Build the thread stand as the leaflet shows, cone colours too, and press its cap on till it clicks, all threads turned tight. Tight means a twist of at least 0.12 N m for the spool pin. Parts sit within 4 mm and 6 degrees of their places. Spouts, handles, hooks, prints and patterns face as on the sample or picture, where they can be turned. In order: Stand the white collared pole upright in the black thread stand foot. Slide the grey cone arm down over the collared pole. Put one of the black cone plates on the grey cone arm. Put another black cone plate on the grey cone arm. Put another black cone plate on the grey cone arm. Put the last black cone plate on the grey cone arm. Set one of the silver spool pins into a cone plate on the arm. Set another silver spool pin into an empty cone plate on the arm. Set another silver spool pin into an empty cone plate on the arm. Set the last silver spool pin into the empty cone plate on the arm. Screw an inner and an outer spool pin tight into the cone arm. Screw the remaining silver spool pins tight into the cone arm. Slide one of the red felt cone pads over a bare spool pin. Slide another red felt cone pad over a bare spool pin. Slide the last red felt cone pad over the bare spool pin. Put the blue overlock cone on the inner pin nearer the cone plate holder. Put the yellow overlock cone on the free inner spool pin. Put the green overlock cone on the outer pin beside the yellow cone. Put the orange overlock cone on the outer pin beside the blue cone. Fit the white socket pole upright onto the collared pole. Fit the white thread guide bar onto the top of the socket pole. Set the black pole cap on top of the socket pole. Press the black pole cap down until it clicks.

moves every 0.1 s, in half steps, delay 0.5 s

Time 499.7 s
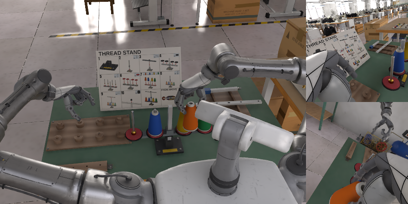C540 R525687466504600492400504501034t514524634i526573635m507575635r488547560e632645458 L431696474547587489453514413047t512492634i516406636m507453580r489457572e386647372

R398472521508510503500t501520495e398480505
R409488521508510503500t501520495e409488503
R426504518507508504500t501521495e426500501
R457520513505506503500t501520495
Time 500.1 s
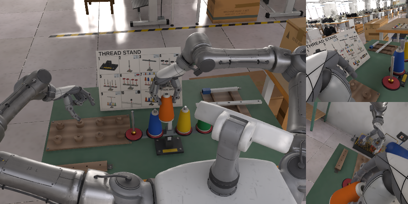C540 R502676467502600495400502506034t514523634i526573635m507575635r488547560e611637462 L431696474547587489453514413047t512492634i516406636m507453580r489457572e386647372

R483528508t501520495
R497522505t501520495
Rt501520495
Rt501520495
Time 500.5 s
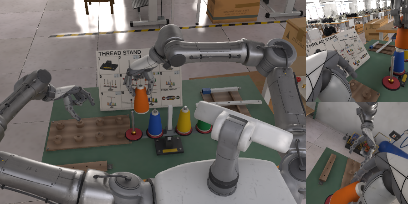C540 R480672471501600499401501514034t514523634i526573635m507575635r488547560e591633463 L430696474547587489453514413047t512492634i516406636m507453580r489457572e386647372

Rt501520495
Rt501520495
Rt501520495
R503502499t501520495
